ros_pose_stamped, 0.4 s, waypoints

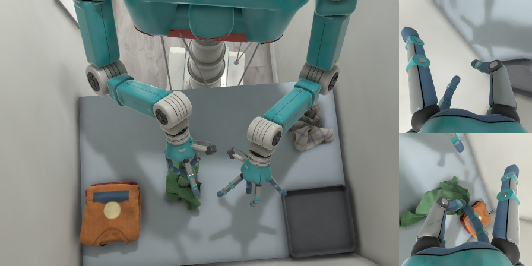R 490 -35 1038, 65 15 -75, 41 -89 18, 0, tips 0 -8 120, 84 0 118, 0 4 117, -75 0 122. L 547 158 987, 78 -2 -62, -62 -14 -78, 34, tips 0 24 123, 92 0 112, 0 -24 123, -96 0 109. Base. Camera 499 6 1932, -13 -1 -99, -7 100 0
right_pose: {position: {x: 0.4904, y: -0.0349, z: 1.0378}, orientation: {x: 0.905, y: 0.232, z: 0.355, w: 0.008}}
right_gripper: {position: 0.0000}
right_thumb: {thumb_x: 0.0000, thumb_y: -0.0080, thumb_z: 0.1197}
right_index: {index_x: 0.0841, index_y: 0.0000, index_z: 0.1182}
right_middle: {middle_x: 0.0000, middle_y: 0.0038, middle_z: 0.1171}
right_ring: {ring_x: -0.0751, ring_y: 0.0000, ring_z: 0.1219}
left_pose: {position: {x: 0.5475, y: 0.1580, z: 0.9868}, orientation: {x: -0.675, y: 0.595, z: -0.336, w: 0.278}}
left_gripper: {position: 0.0343}
left_thumb: {thumb_x: 0.0000, thumb_y: 0.0239, thumb_z: 0.1232}
left_index: {index_x: 0.0920, index_y: 0.0000, index_z: 0.1122}
left_middle: {middle_x: 0.0000, middle_y: -0.0239, middle_z: 0.1230}
left_ring: {ring_x: -0.0959, ring_y: 0.0000, ring_z: 0.1089}
base: {forward: 0.0000, left: 0.0000, turn_left: 0.000}

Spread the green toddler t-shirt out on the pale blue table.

right_pose: {position: {x: 0.5089, y: -0.0334, z: 1.0860}, orientation: {x: 0.851, y: 0.321, z: 0.411, w: 0.065}}
right_gripper: {position: 0.0001}
right_thumb: {thumb_x: 0.0000, thumb_y: 0.0170, thumb_z: 0.0986}
right_index: {index_x: 0.0850, index_y: 0.0000, index_z: 0.1179}
right_middle: {middle_x: 0.0000, middle_y: -0.0258, middle_z: 0.0861}
right_ring: {ring_x: -0.0752, ring_y: 0.0000, ring_z: 0.1218}
left_pose: {position: {x: 0.5474, y: 0.1580, z: 0.9868}, orientation: {x: -0.675, y: 0.595, z: -0.336, w: 0.278}}
left_gripper: {position: 0.0344}
left_index: {index_x: 0.0959, index_y: 0.0000, index_z: 0.1083}
left_middle: {middle_x: 0.0000, middle_y: -0.0240, middle_z: 0.1230}
left_ring: {ring_x: -0.0963, ring_y: 0.0000, ring_z: 0.1088}
